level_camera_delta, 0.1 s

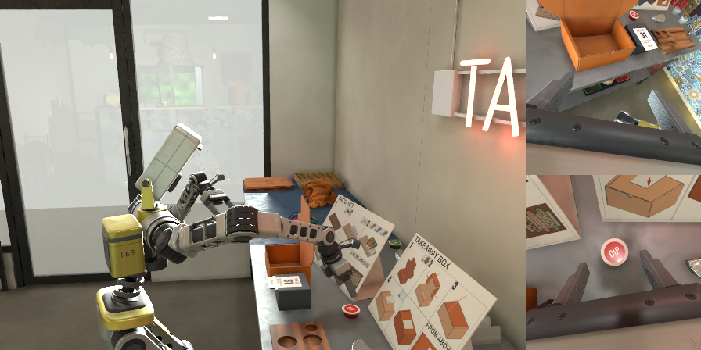R 257 653 1220, 40 91 14, 31 0 -95, 75. L -152 535 1631, 64 58 -51, -52 -17 -84, 110. Base. Camera 757, 0 22 97, 100 2 0

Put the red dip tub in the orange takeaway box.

R510544506500500500500 L500500500 B500500500
